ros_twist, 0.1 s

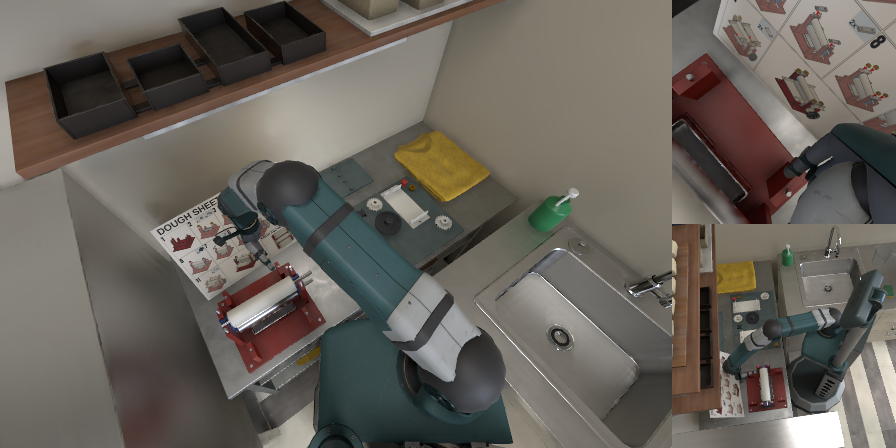R 370 384 160, -56 -52 -64, 50 40 -77, 60, tips 15 -5 125, 15 97 126, 6 43 74. Base. Camera 10 173 971, 53 1 -85, 1 -100 0

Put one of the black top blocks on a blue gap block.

twist: {linear: {x: 0.194, y: -0.111, z: -0.046}, angular: {x: 0.40, y: -0.36, z: -0.04}}
gripper: {position: 0.057}
thumb: {thumb_x: 0.000, thumb_y: -0.024, thumb_z: -0.007}
index: {index_x: 0.001, index_y: 0.034, index_z: -0.014}
middle: {middle_x: 0.000, middle_y: 0.000, middle_z: 0.000}
cmd_vel: {linear: {x: 0.000, y: 0.000}, angular: {z: 0.00}}
